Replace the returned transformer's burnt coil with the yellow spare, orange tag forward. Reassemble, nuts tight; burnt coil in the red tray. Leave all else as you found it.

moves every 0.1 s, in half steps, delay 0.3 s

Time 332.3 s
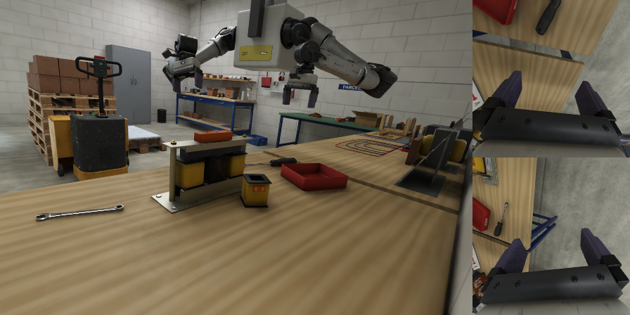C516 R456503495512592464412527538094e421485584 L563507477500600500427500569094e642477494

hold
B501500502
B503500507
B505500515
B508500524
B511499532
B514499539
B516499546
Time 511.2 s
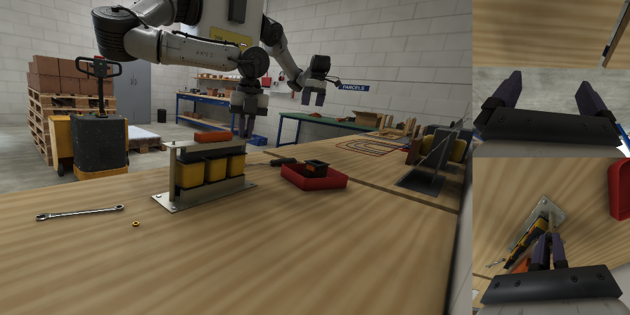C516 R513528408500600500600500498009e431474407 L595507535500600500419500442094e593477615

R500502498500572500500
R500502498500528500500
hold
hold
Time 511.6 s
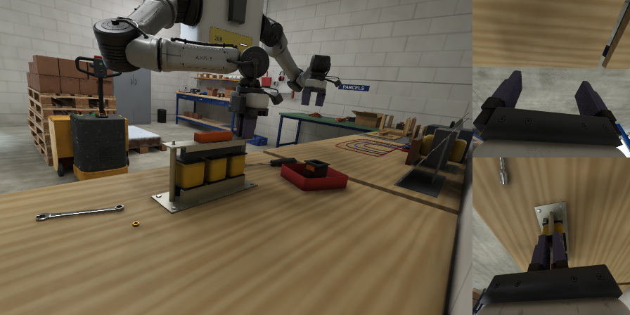C516 R513528408500600500564500423009e431480410 L595507535500600500419500442094e593477615

R500502498500500500510
R500502498500500500508
hold
hold
R500500500
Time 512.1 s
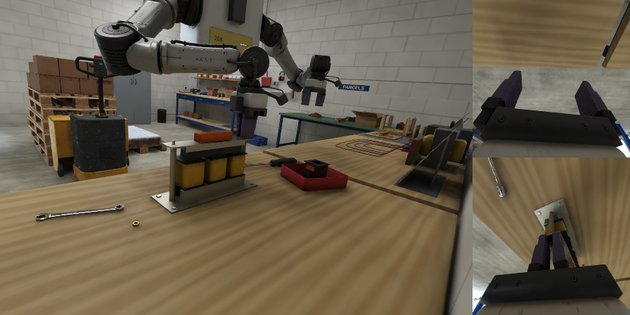C516 R513528408500600500553500415009e431481411 L595507535500600500419500442094e593477615

hold
R500500500500490500500
R500500500500450500500e499482490
R500500500500408500500
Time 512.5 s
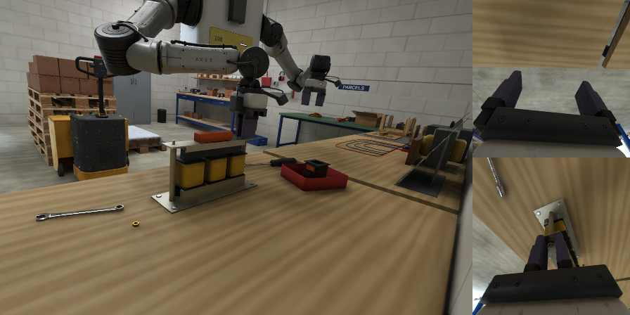C516 R513528408500600500553500415017e431481411 L595507535500600500419500442094e593477615

R500500500500384500500
R500500500500378500500
R500500500500378500500e501468482
R500500500500378500500
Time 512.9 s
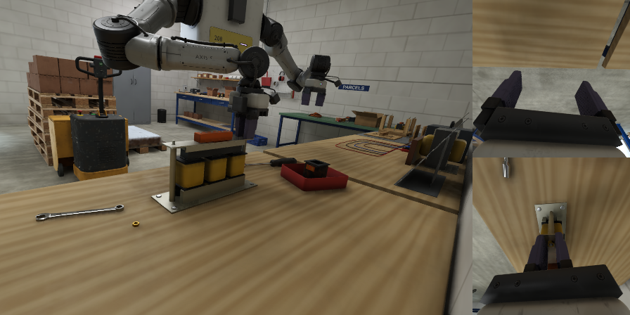C516 R513528408500600500585500447017e431478409 L595507535500600500419500442094e593477615

R500500500500380500500
R500500502500380500500
R500500500500378500500
R500500500500378500500e505472486
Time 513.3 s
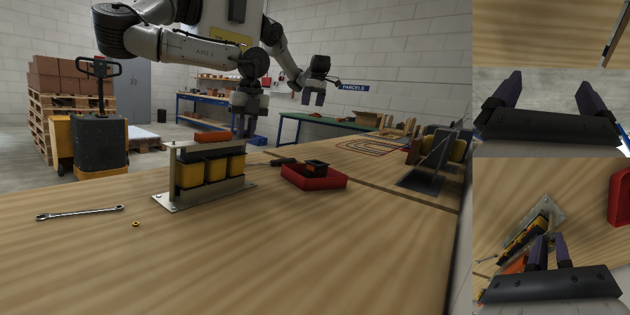C516 R513528408500600500595500531017e431472406 L595507535500600500419500442094e593477615

R500500500500378500500
R500498500500378500500
R500498500500378500500
R500500500500380500500
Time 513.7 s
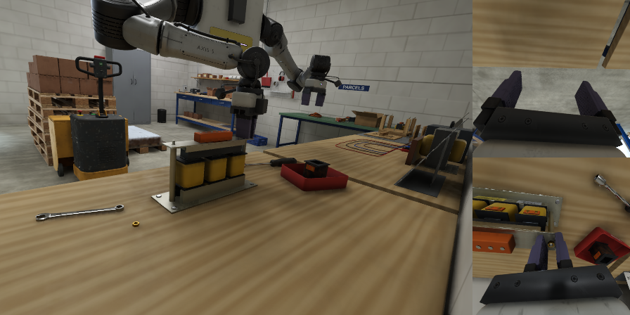C516 R513528408500600500538500593017e432467403 L595507535500600500419500442094e593477615

R500500500500378500500e509474491
R500500500500378500500
R500498498500378500500
R500500500500380500500
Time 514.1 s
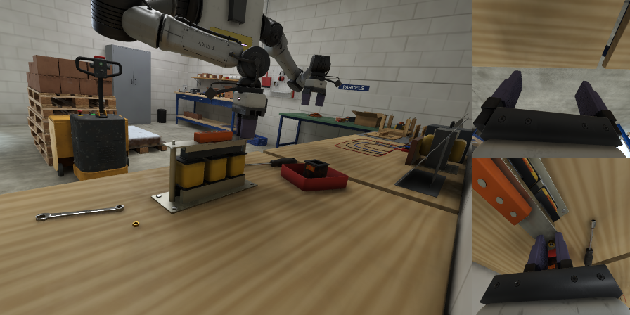C516 R513528408500600500454500589017e433463401 L595507535500600500419500442094e593477615

R500500500500380500500
R500500500500378500500e507478492
R500500500500378500500
R502498500500378500500
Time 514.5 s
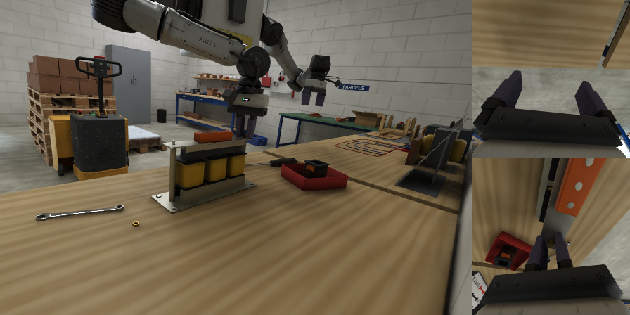C516 R513528408500600500402500521017e435458400 L595507535500600500419500442094e593477615

R500500500500380500500e506480494
R500500500500388498483
R500500500500428500500
R500500500500472500500
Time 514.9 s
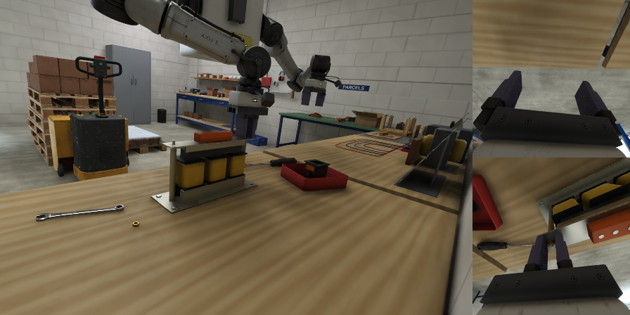C516 R513528408500600500421500439017e436454398 L595507535500600500419500442094e593477615

hold
hold
hold
R500500500500508500500
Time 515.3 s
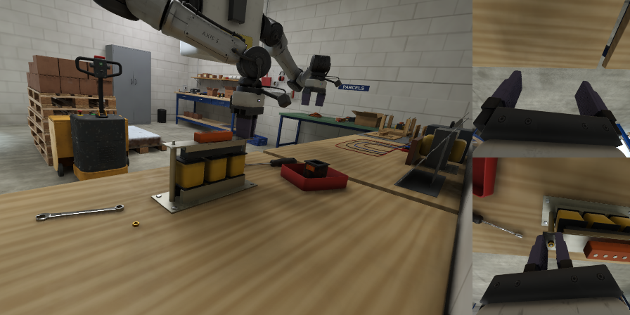C516 R513528408500600500454500411013e437452398 L595507535500600500419500442094e593477615

R500500500500548500500
R500500500500592500500e498508502
R500500500500616500500
R500500500500620500500
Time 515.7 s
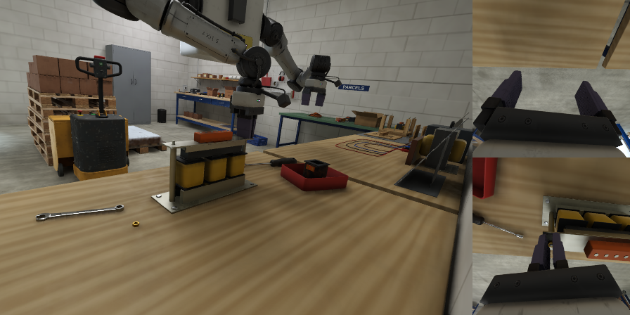C516 R513528408500600500449500414009e437452398 L595507535500600500419500442094e593477615

R500500500500622500500
R500500500500622500500
R500500500500620500500
R500500500500620500500e496516506
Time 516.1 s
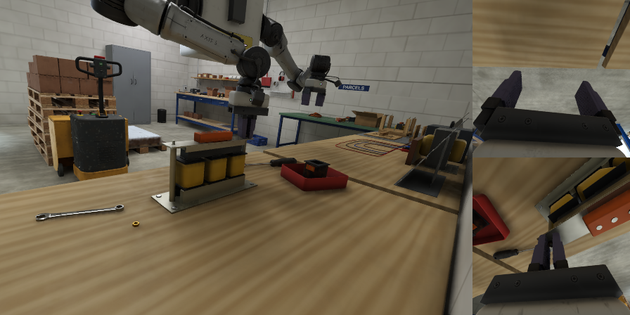C516 R513528408500600500405500468009e436455399 L595507535500600500419500442094e593477615

R500500500500622500500
R500500500500622500500
R500500500502622500500
R502500500502622500500
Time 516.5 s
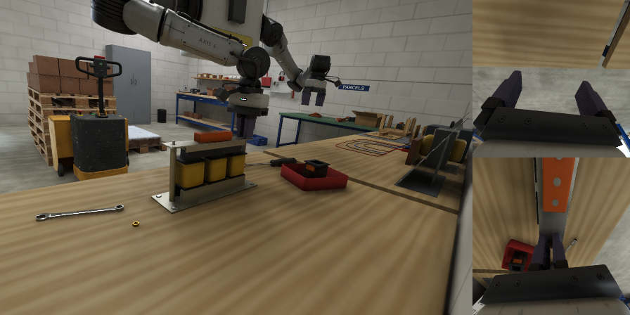C516 R513528408500600500420500561009e434459400 L595507535500600500419500442094e593477615

R502500500500622500500e495518508
R502500500500620500500
R502500498500620500500
R502500498500622500500
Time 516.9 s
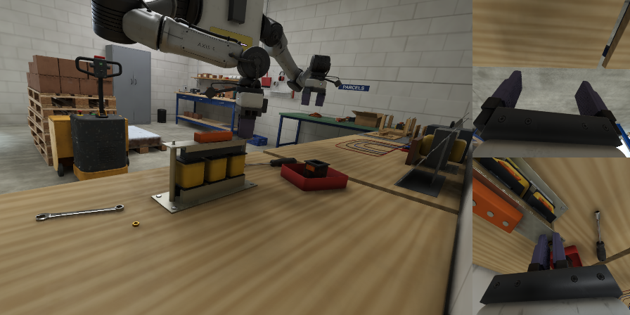C516 R513528408500600500496500600009e433464402 L594507535500600500419500442094e593477615

R502500498500622500500e495522510
R502500498500620500500
R500500498500620500500
R500500498500622500500
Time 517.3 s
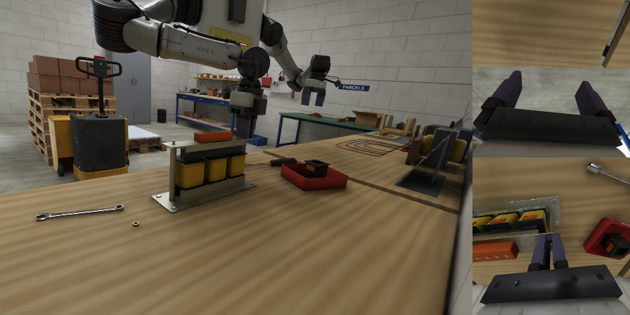C516 R513528408500600500574500567009e432469404 L594507535500600500419500442094e593477615

R500500498500622500500e495524514
R500500498498620500500
R500500498498622500500
R500500498500614500500e499524514
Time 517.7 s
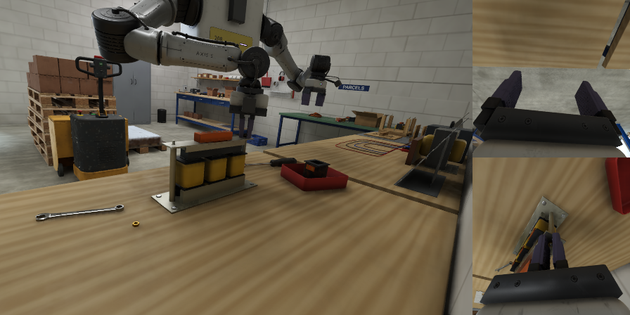C516 R513528408500600501600500498009e431474407 L595507535500600500419500442094e593477615

R500500498500572500500
R500500498500528500500
hold
hold
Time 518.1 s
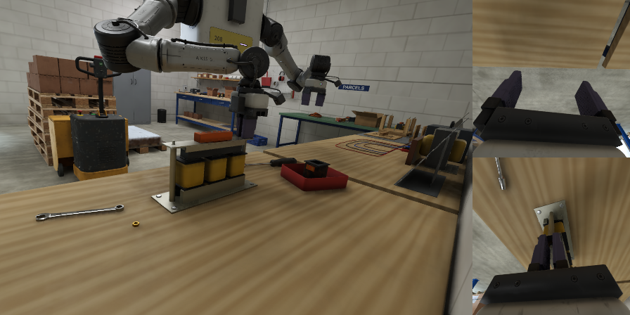C516 R513528408500600500558500419009e431479410 L595507535500600500419500442094e593477615

R500500498500500500510
R500500498500500500508
hold
hold
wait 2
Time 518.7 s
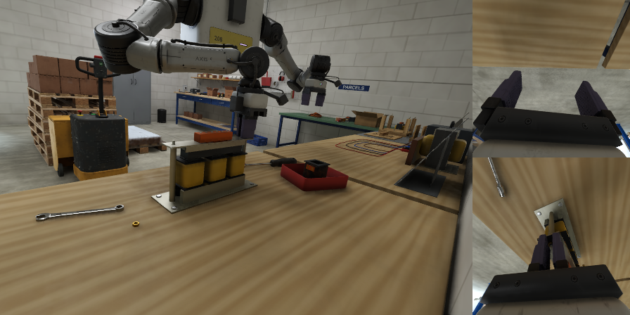C516 R513528408500600500553500415009e431480410 L595507535500600500419500442094e593477615

R500502502500490500500
R500500500500450500500
R500500500500408500500
R500500500500384500500
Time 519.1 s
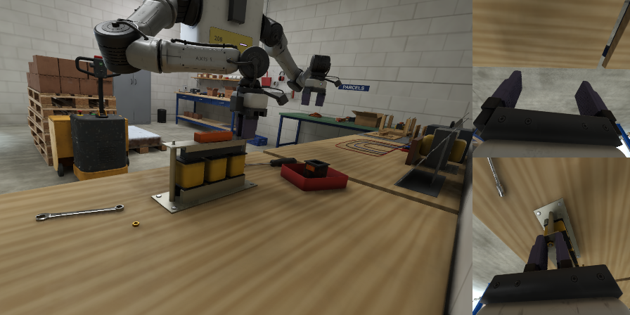C516 R513528408500600500554500416017e431480410 L595507535500600500419500442094e593477615

R500500502500378500500e501468482
R500500502500378500500
R500500500500378500500
R500500500500380500500
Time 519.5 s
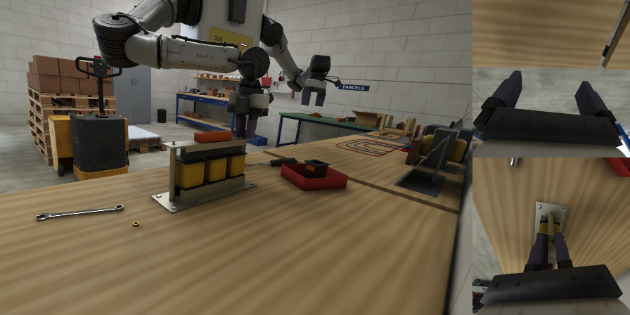C516 R513528408500600500594500466017e431477408 L595507535500600500419500442094e593477615

R500500500500380500500
R500500500500378500500e503470486
R500500500500378500500
R500500498500380500500
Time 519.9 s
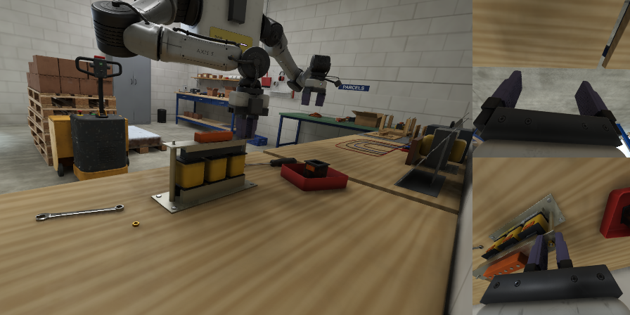C516 R513528408500600500587500550017e432471405 L595507535500600500419500442094e593477615

R500500500500380500500
R500498500500378500500
R498498500500378500500e507474488
R500500500500380500500
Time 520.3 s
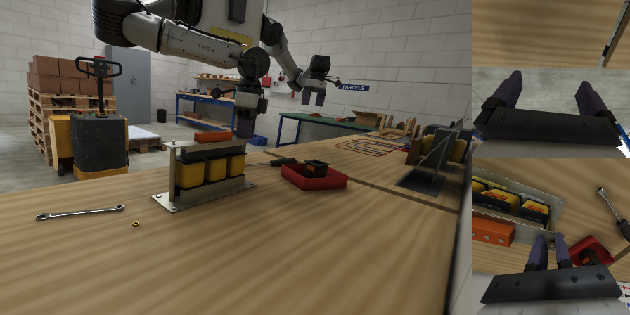C516 R513528408500600500517500599017e433466403 L595507535500600500419500442094e593477615

R500500500500380500500
R500500500500378500500
R500500500500378500500
R500500500500378500500e509476493
